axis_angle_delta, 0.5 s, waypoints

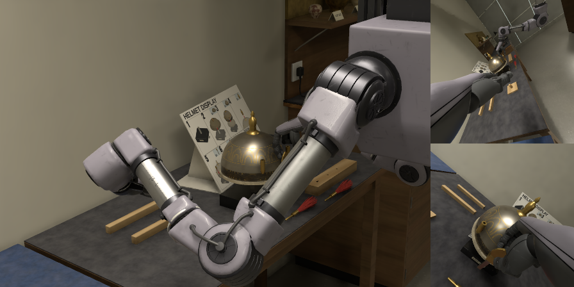R 522 -337 969, 9 0 -100, 99 7 9, 13, tips 15 31 124, 22 62 125, 5 57 122, -11 40 61, -27 38 56. L 458 310 1044, 6 -18 -98, -25 95 -19, 42, tips 69 -88 86, 30 -140 101, 5 -149 106, -20 -141 101, -44 -119 89. Base. Camera -460 1214 1674, 59 -73 -34, -78 -62 -3

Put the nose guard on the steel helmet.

right position: -2.0 -0.5 4.0; rotation: 0.80 0.08 -0.59 0.8; gripper: 1.8; thumb: 0.0 -0.1 0.0; index: 0.0 0.0 0.0; middle: 0.0 0.7 0.4; ring: 0.0 0.0 0.5; little: 0.0 0.0 0.3
left position: 0.1 0.0 0.0; gripper: 4.1; index: 0.0 0.0 0.0; middle: 0.0 0.0 0.1; ring: 0.0 -0.1 0.0; little: 0.0 0.0 -0.1
base: 0.0 0.0 0.0
